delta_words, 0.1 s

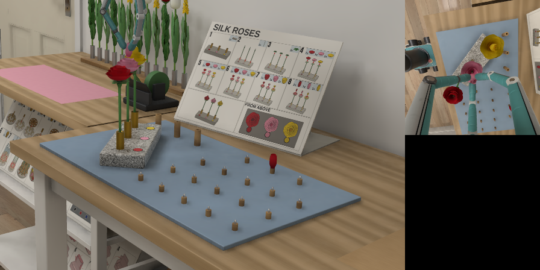R -155 257 1484, 0 100 0, 100 0 3, 9, tips 0 -10 198, 10 6 199, -9 5 199. Base. Camera 515, 1 30 95, 100 -5 0

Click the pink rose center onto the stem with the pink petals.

R left 1 down 10 away 2 tipaway 0 open 5t500516494i474487488m526488488 B500500500
